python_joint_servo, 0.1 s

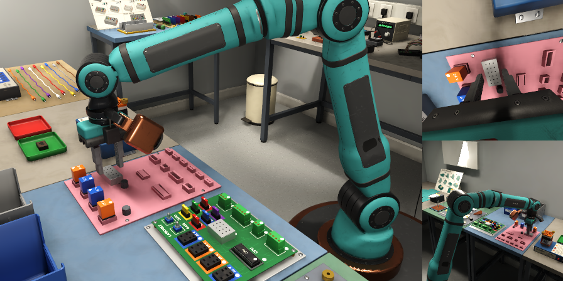R joints 8 15 92 0 73 -117, 789 -99 36, 0 0 -100, -95 -33 0, 41. Camera 838 751 512, -30 -84 -45, -94 34 0
arm.servo_j([0.134, 0.254, 1.610, -0.004, 1.273, -2.037])
arm.gripper.move(0.041)

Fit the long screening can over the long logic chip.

arm.servo_j([0.134, 0.255, 1.614, -0.004, 1.269, -2.037])
